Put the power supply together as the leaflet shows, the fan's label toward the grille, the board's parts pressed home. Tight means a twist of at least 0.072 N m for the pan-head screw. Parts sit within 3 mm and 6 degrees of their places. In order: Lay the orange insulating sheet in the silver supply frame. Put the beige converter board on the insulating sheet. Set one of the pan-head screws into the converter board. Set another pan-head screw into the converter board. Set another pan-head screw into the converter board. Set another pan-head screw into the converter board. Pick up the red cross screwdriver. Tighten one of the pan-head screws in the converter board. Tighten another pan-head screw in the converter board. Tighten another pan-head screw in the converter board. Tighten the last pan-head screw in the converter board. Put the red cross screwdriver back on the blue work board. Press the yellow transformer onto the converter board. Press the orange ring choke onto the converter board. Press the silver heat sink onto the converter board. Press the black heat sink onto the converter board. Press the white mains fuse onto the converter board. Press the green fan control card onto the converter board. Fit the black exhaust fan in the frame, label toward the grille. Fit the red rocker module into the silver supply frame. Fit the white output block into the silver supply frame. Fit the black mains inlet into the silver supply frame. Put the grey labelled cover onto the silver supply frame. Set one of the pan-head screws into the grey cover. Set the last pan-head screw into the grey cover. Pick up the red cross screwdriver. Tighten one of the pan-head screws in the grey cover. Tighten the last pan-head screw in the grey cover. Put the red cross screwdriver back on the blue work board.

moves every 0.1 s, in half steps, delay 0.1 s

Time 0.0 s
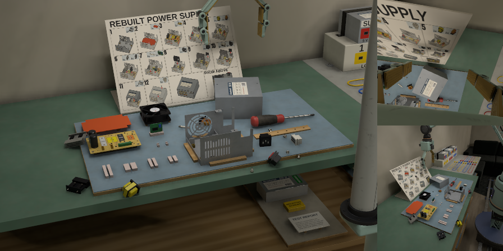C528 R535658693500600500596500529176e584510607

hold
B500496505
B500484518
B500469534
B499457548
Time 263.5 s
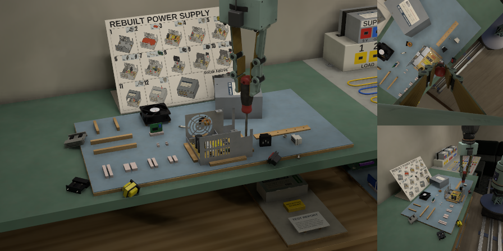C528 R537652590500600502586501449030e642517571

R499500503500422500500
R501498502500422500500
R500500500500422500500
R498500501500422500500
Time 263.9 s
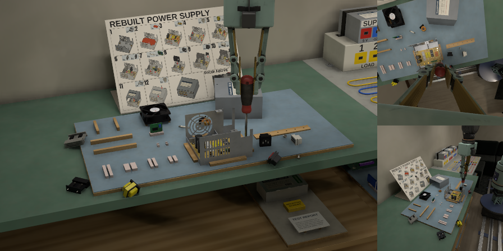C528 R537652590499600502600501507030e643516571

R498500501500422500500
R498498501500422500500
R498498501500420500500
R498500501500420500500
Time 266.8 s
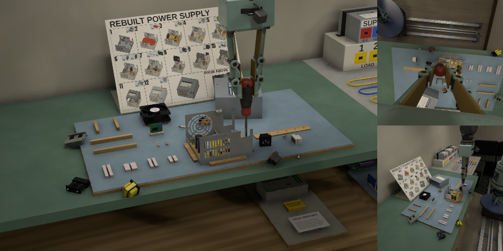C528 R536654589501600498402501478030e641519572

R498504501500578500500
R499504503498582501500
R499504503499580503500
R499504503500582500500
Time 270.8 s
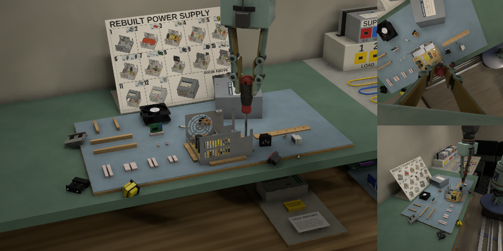C528 R537652590500600502598500482030e643517571

R498500501500422500500
R498500501500422500500
R498498501500424500500
R498498501500424500500
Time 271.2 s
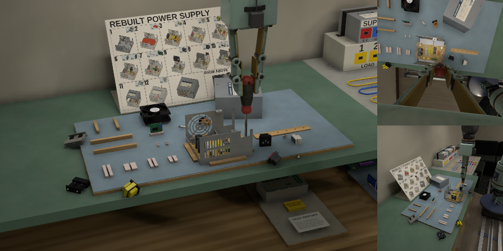C528 R537652590499600501591500541030e643517572

R499500498500424500500
R499500498500422500500
R497500499501422502500
R498500501500424500500
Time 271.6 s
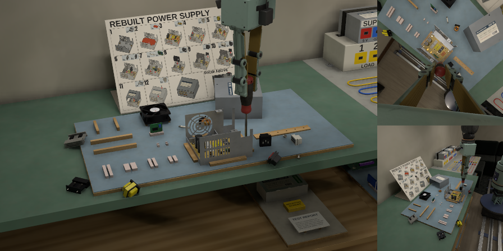C528 R536652590498600501553500585030e643516572

R499500498500424500500
R499500498500422500500
R501498497500422500500
R500504500500442500500
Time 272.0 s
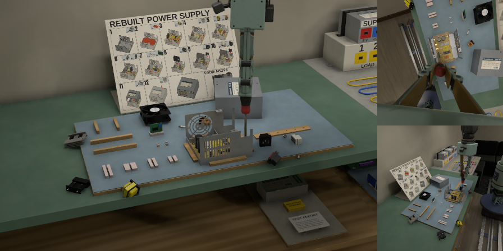C528 R536652590498600500496500600030e643517572

R500512500500472500500
R500514500
R500508500
R500504500
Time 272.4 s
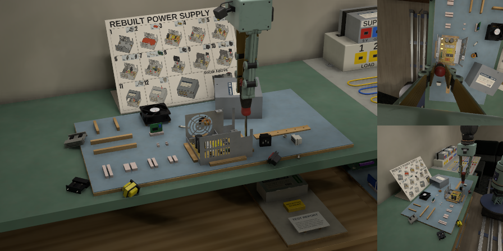C528 R536654590498600499476501597030e642517573

hold
hold
R500504500501528502500
R503504501501558502500
R501504502501568502500
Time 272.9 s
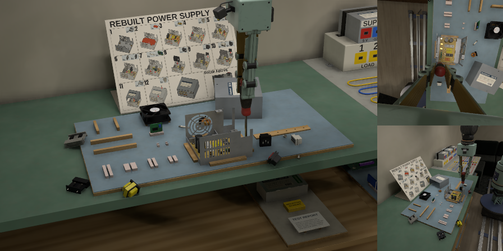C528 R536654590498600499491500600030e642517572

R501504502501568502500
R499504503500568500500
R501504502500568500500
R501504502500570500500
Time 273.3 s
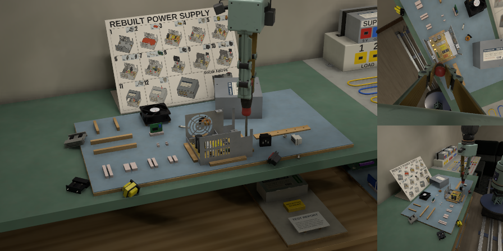C528 R537654590498600500540501592030e643517572

R500504500501570502500
R500504500500570500500
R500504500500570500500
R501504502500568500500
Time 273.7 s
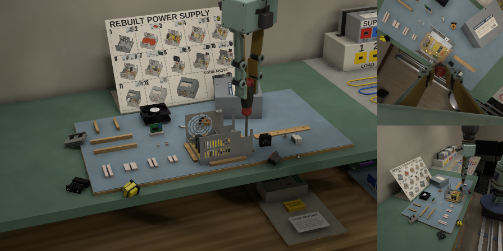C528 R537654590498600501581500559030e642517572

R503504501501566502500
R501504502501552502500
R500504500500536500500
R498504501500528500500
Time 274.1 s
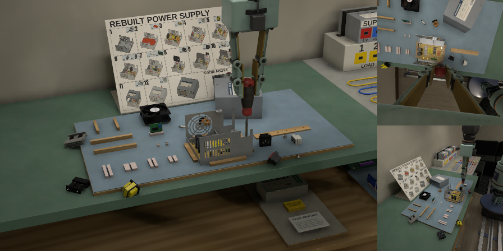C528 R537654590499600502597501522030e642517571

R500500500500500500500
hold
hold
hold
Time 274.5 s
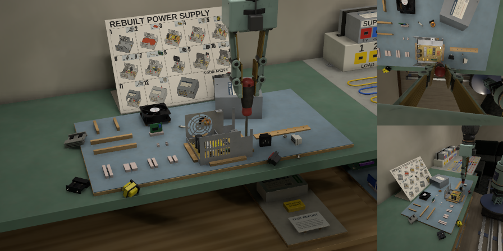C528 R537654590499600502598501520030e642517571

hold
R500502500500520500500
R501504502500538500500
R500504500500528500500
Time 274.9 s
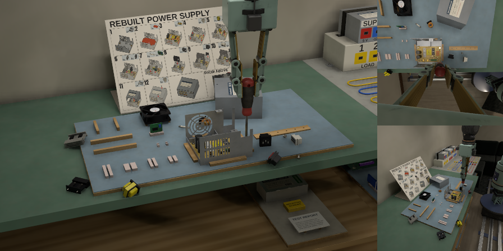C528 R537654590499600502600500507030e642517571

hold
R500504500
hold
hold
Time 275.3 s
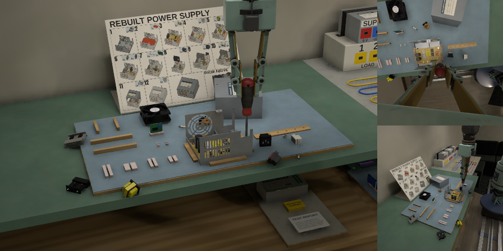C528 R537654590499600502600500503030e642517571

R500504500502500499500
R498504501502496499500
R499502503500492500500
R501500502501490502500
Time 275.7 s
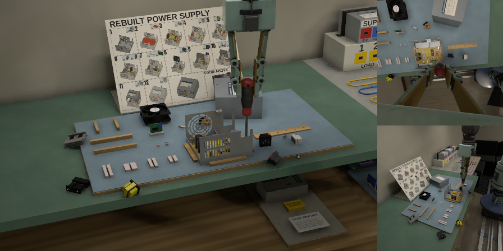C528 R537654590500600502600500506030e642517571

R500494500
R500484500503496501500
R499476503502484499500
R499472503500470500500
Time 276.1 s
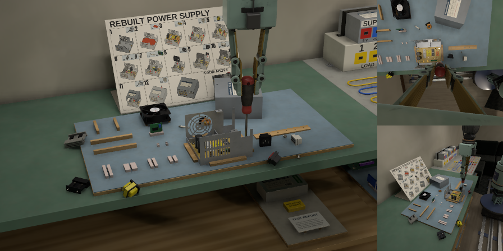C528 R537651590499600503599500514030e643516571

R498480504500454500500
R498490505499444498500
R498496505500440500500
R498496505500440500500
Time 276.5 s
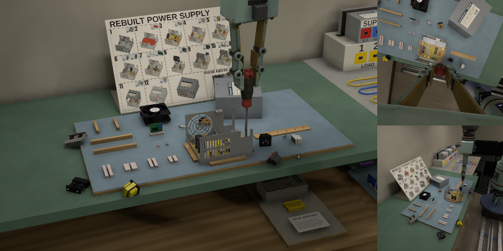C528 R537648591498600502586500552030e644515572

R498496505500440500500
R497498506500438500500
R498500508500438500500
R498498508500440500500
